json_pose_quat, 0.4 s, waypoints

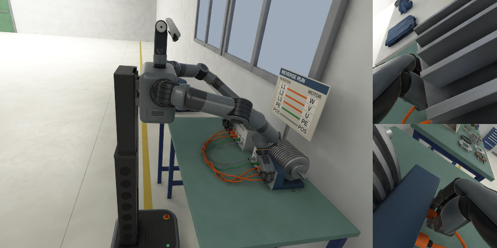R 620 -241 51, 11 8 -99, 2 -100 -8, 12, tips 16 31 123, 25 61 125, 6 57 124, -14 43 57. L 584 322 53, 11 -6 -99, 17 -98 7, 12, tips 16 -34 123, 25 -63 125, 6 -61 124, -14 -43 56. Base. Camera 26 -1107 784, 15 89 -43, 99 -12 9
{"right": {"position": [0.620, -0.241, 0.051], "rotation": [0.040, -0.998, -0.009, -0.057], "gripper": 0.012, "thumb": [0.016, 0.031, 0.123], "index": [0.025, 0.061, 0.125], "middle": [0.006, 0.057, 0.124], "ring": [-0.014, 0.043, 0.057]}, "left": {"position": [0.584, 0.322, 0.053], "rotation": [0.033, 0.994, 0.088, 0.052], "gripper": 0.012, "thumb": [0.016, -0.034, 0.123], "index": [0.025, -0.063, 0.125], "middle": [0.006, -0.061, 0.124], "ring": [-0.014, -0.043, 0.056]}, "base": [0.000, 0.000, 0.000]}

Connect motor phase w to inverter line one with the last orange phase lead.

{"right": {"position": [0.617, -0.242, 0.051], "rotation": [0.040, -0.998, -0.009, -0.055], "gripper": 0.033, "thumb": [0.017, 0.022, 0.123], "index": [0.026, 0.073, 0.124], "middle": [0.006, 0.072, 0.124], "ring": [-0.013, 0.041, 0.066]}, "left": {"position": [0.582, 0.322, 0.053], "gripper": 0.033, "thumb": [0.016, -0.021, 0.123], "index": [0.026, -0.072, 0.125], "middle": [0.006, -0.072, 0.125], "ring": [-0.013, -0.041, 0.066]}}
